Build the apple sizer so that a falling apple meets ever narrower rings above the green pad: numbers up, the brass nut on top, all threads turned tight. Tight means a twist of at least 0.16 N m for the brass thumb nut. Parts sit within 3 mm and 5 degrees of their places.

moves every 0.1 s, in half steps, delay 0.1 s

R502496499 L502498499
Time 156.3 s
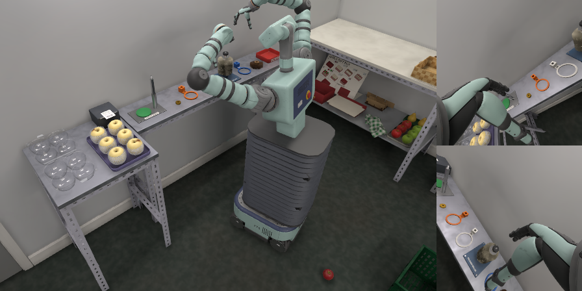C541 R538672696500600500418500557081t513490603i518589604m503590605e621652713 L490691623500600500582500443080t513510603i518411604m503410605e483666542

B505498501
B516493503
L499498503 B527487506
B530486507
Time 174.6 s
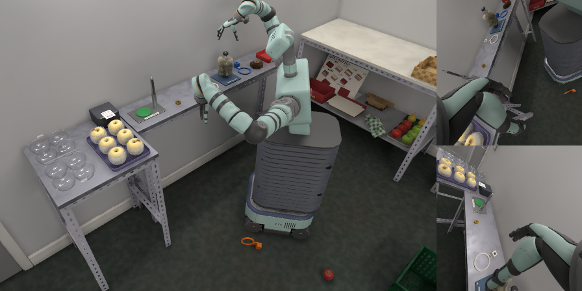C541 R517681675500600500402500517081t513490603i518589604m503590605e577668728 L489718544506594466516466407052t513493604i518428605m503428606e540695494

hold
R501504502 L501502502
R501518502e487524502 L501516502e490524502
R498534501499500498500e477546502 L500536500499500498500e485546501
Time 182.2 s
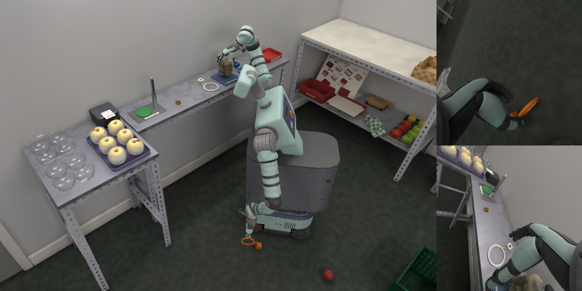C541 R517719675501600500402501517081t513490603i518589604m503590605e558715731 L555944544504593538509462592040t513487604i518434605m504434605e578831518

L514522502
hold
hold
hold
hold
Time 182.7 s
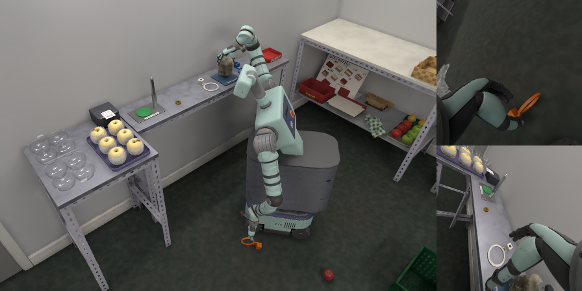C541 R517719675501600500402501517081t513490603i518589604m503590605e558715731 L558949544504593538509462592040t513487604i518434605m504434605e581834524

hold
L497498499
L496500497
hold
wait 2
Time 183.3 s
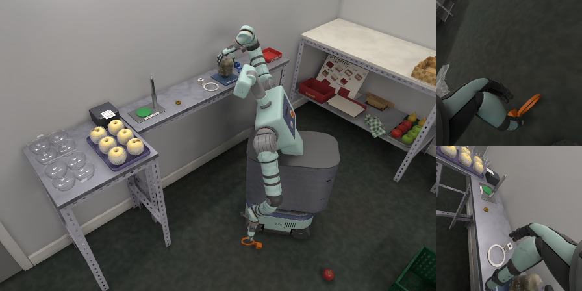C541 R517720675501600500402501517081t513490603i518589604m503590605e558715731 L557949544504593538509462592040t513487604i518434605m504434605e580834524

L497510504496500500500t500499500i500501500m500501500e500512522
L492524506490500502500t501489499i500507500m500503500e495522546
L491530504487500502500t500498500i500502500m500502500e491526560
L491532504486500502500t500493499i500505499m500503499e483526568
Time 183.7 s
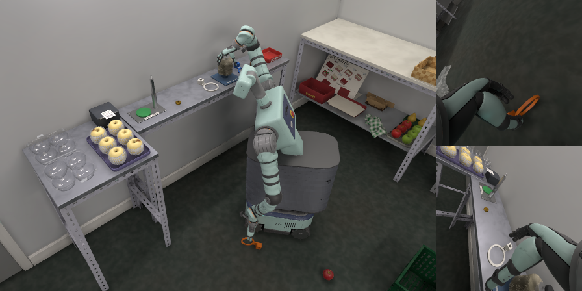C541 R517720675501600500402501517081t513490603i518589604m503590605e558715731 L556953545503594533509467594032t513482604i518438605m504436605e580837529

L495532504486498502500t501480494i499514497m500508498e474526570
L498532505487498502500t500498500i500502500m500501500e462522569
L501526502t499507501i500496501m500499501e457518558
L501518502t499513503e462510540
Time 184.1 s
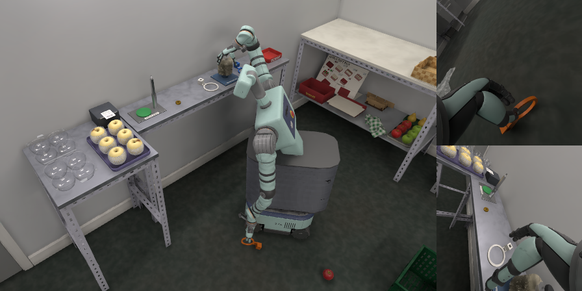C541 R517720675501600500402501517081t513490603i518589604m503590605e558715731 L555961545502597524508475597018t513473602i518445604m504440604e574842544

L500508500
hold
hold
hold
Lt500496500i500502500m500502500
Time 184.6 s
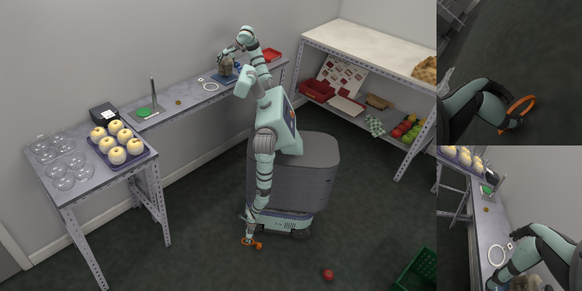C541 R517719675501600500402501517081t513490603i518589604m503590605e558715731 L555963545502597524508476597032t512483604i518439605m504438605e569843549

L500496500t500494500i500504500m500505500
Li500504500
Lt500495500i500504500m500505500
Lt500496500i500504500m500505500
Lt500496500i500504500m500505500
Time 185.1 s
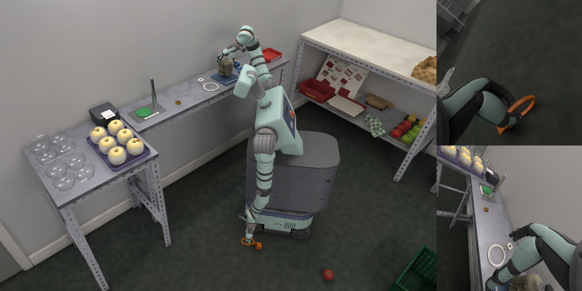C541 R517720675501600500402501517081t513490603i518589604m503590605e558715731 L555963545502597524508476597022t513477604i518443605m504443605e570843549

Lt500496500i500504500m500505500
Lt500496500i500504500m500505500
Lt500496500i500504500m500505500
Lt500496500i500505500m500505500
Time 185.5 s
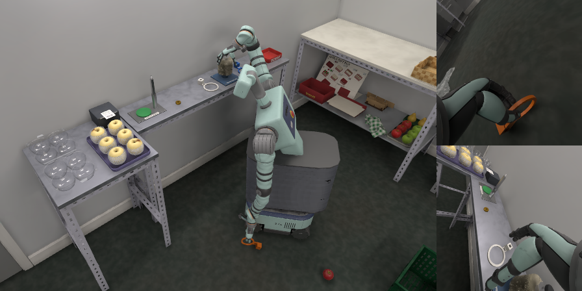C541 R517720675501600500402501517081t513490603i518589604m503590605e558715731 L555963545502597524508476597012t513473605i518448605m504449605e570843549

Lt500496500i500505500m500505500
Lt500500499i500505500m499500500
Li500505500
Lt500494498i500503499m500503499
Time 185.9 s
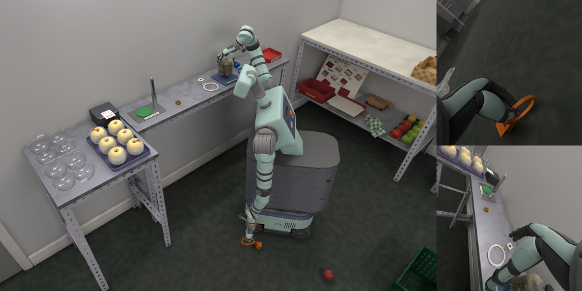C541 R517720675501600500402501517081t513490603i518589604m503590605e558715731 L555963545502597524508476597005t513471605i518453606m503453606e570843549

Lt501485496i499507497m501506498
Lt503477492i499510495m501508497
Lt503477491i499512494m501508496
Li499513494m500509496
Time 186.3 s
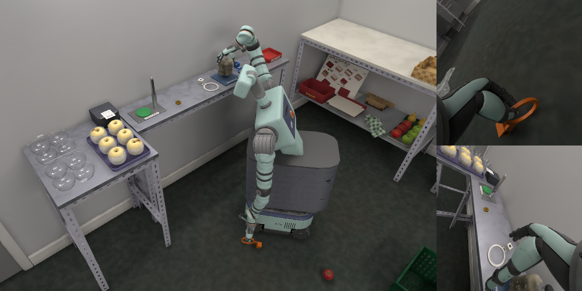C541 R517720675501600500402501517081t513490603i518589604m503590605e558715731 L555963545502597524508476597002t513469604i517454605m504453606e570843549

Lt502480491
hold
hold
hold
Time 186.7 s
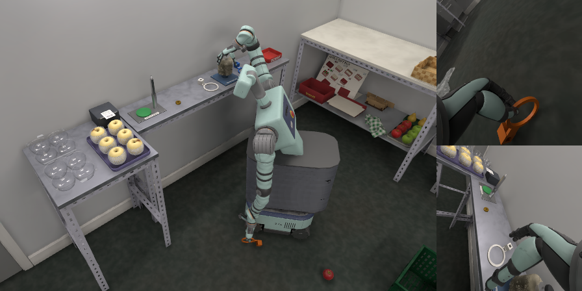C541 R517720675501600500402501517081t513490603i518589604m503590605e558715731 L555963545502597524508476597001t513468604i516454605m503454606e570843549

hold
hold
hold
hold
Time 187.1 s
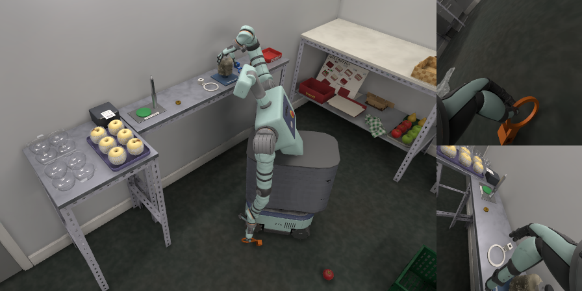C541 R517720675501600500402501517081t513490603i518589604m503590605e558715731 L555963545502597524508476597001t513468604i516453605m503454606e570843549

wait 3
Lt501481492
hold
hold
L500490500
L500480500
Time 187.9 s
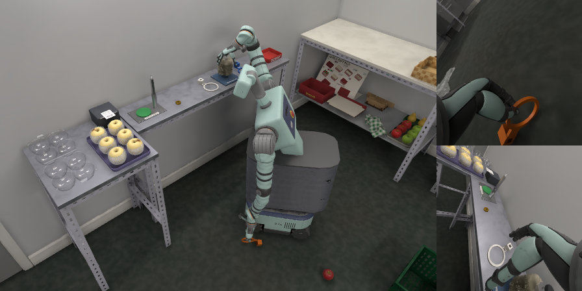C541 R517720675501600500402501517081t513490603i518589604m503590605e558715731 L555962545502597524508476597001t513468604i516453605m503454606e570843549

L500470500
L501464502500502500500
L500454500502504499500e559482474
L499446498503506501500e568476479
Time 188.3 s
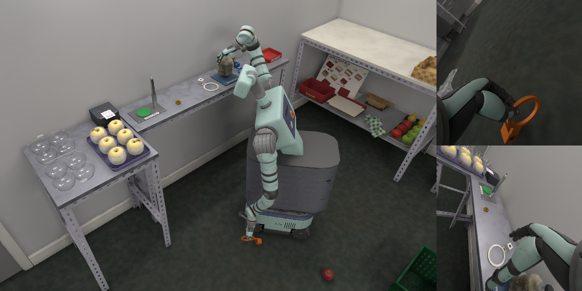C541 R517719675501600500402501517081t513490603i518589604m503590605e558715731 L555956545503597524509476597001t513468604i516453605m503454606e578841542

L496438495504510500500t500481492m501509495e567472473
L496432495506516499500
L495428494506518499500
L495428494508518498500
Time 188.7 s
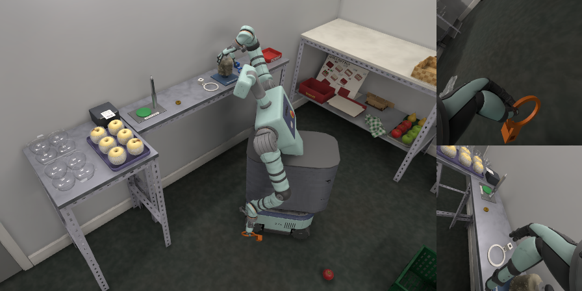C541 R517720675501600500402501517081t513490603i518589604m503590605e558715731 L555942544506596527518472594001t512468604i516454605m503454606e593834535

L494432492508518498500e525464450
L492436493506518499500e514466451
L493444494506514499500
L495454494506510499500
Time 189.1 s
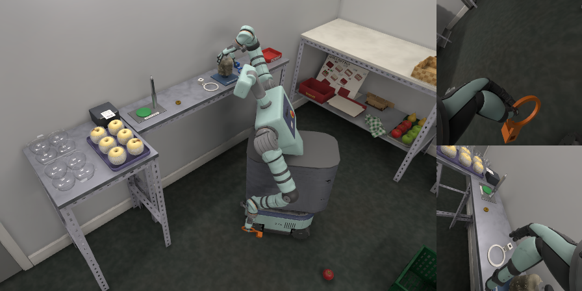C541 R517719675501600500402501517081t513490603i518589604m503590605e558715731 L553927543511595531530468590001t512468604i516454605m503454606e600826525

L495462494
L496470497
L497484499
L499494498
